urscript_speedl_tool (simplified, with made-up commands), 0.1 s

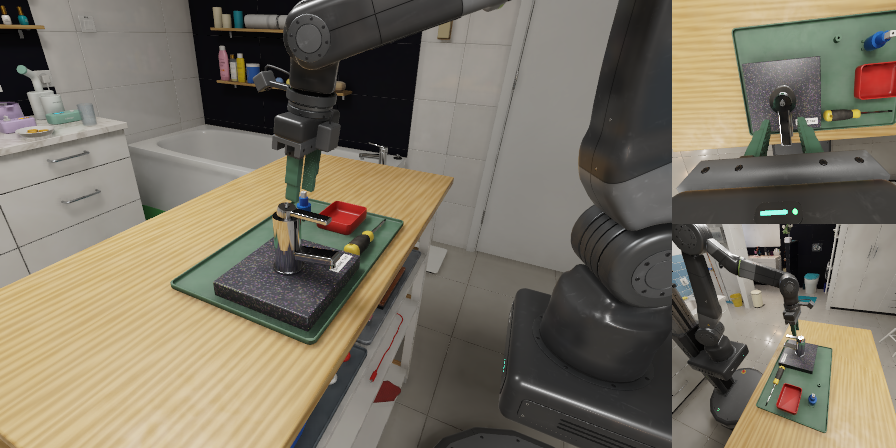R -50 225 546, -13 99 6, 45 0 89, 38. Base. Camera 419, 1 47 88, 100 -3 0

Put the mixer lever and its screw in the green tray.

speedl(in_tool([-0.021, -0.003, 0.100, 0.00, 0.00, 0.00]), a=5)
rq_move(167)
set_base([0.000, 0.000, 0.00])
